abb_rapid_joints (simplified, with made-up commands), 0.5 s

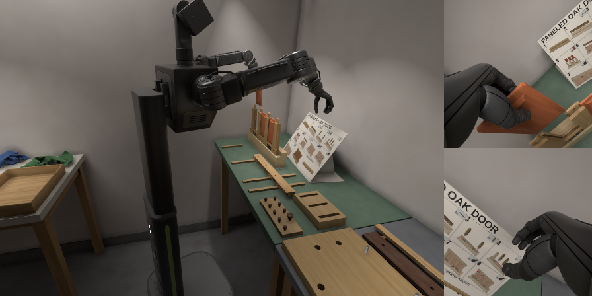R joints 107 17 -119 62 79 -63 75, 704 -139 353, 1 0 -100, 92 -40 1, 30, tips 12 18 105, 18 60 105, 4 61 105, -10 61 102, -23 63 92. L joints 103 47 -95 61 100 -62 -7, 674 326 421, 0 0 -100, -93 36 0, 8, tips 12 -26 105, 18 -47 106, 4 -47 105, -11 -45 102, -23 -43 92. Torso joints 925. Base. Camera -271 -905 640, 44 81 -39, 88 -48 0
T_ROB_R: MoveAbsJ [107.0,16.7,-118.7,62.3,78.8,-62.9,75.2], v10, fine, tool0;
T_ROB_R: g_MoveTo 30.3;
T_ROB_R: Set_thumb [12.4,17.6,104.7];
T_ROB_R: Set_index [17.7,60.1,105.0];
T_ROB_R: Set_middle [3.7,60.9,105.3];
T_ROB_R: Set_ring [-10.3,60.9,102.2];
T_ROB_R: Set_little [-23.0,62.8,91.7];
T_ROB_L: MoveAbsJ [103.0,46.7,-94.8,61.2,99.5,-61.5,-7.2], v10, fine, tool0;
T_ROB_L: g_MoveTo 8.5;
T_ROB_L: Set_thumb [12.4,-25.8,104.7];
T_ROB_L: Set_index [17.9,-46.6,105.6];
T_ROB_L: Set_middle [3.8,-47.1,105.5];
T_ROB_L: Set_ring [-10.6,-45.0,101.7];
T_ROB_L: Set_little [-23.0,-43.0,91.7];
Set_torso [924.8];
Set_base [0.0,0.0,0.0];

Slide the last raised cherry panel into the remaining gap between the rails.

T_ROB_R: MoveAbsJ [107.0,16.7,-118.7,62.5,78.8,-62.9,75.3], v10, fine, tool0;
T_ROB_R: g_MoveTo 30.7;
T_ROB_R: Set_thumb [12.4,17.3,104.8];
T_ROB_R: Set_middle [3.7,60.8,105.3];
T_ROB_R: Set_ring [-10.3,61.0,102.2];
T_ROB_R: Set_little [-23.0,62.9,91.7];
T_ROB_L: MoveAbsJ [103.0,44.7,-97.8,58.6,99.9,-61.3,-7.4], v30, fine, tool0;
T_ROB_L: g_MoveTo 0.0;
T_ROB_L: Set_thumb [12.4,-43.7,97.8];
T_ROB_L: Set_index [17.4,-35.9,101.9];
T_ROB_L: Set_middle [3.9,-45.5,104.4];
T_ROB_L: Set_ring [-10.6,-43.0,100.8];
T_ROB_L: Set_little [-22.5,-41.7,91.2];
Set_base [0.0,-0.1,0.0];
